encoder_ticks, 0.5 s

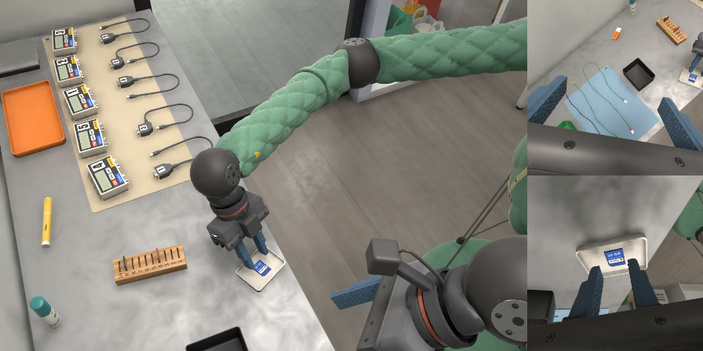R joints 79 -13 -76 67 -81 96 101, 648 425 42, -40 16 -90, -35 -94 -1, 31. L joints 70 115 -38 127 -86 74 7, 471 656 372, 66 17 -73, -9 -95 -30, 110. Torso joints 490. Camera 472 851 892, 21 -57 -79, -94 -35 0
2949,1901,1188,2813,1124,3140,3199,31,2844,3361,1613,3488,1071,2893,2130,110,490

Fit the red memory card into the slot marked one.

3027,1907,1170,2846,1043,3116,3099,35,2844,3360,1613,3488,1070,2893,2130,110,490
